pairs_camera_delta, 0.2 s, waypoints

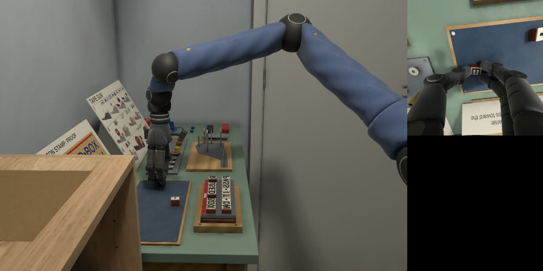R -136 131 1236, 0 97 24, -21 23 -95, 17, tips 0 -19 177, 15 20 178, -15 20 178. Base. Camera 523, -1 -96 -29

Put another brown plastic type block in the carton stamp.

position x=+0 y=-9 z=-3 rotation rx=+0.0 ry=-0.2 rz=-0.1 grip=-15 thumb thumb_x=+0 thumb_y=+8 thumb_z=-3 index index_x=+0 index_y=-7 index_z=-2 middle middle_x=+0 middle_y=-7 middle_z=-2 | base forward=+0 left=+0 turn_left=+0.0
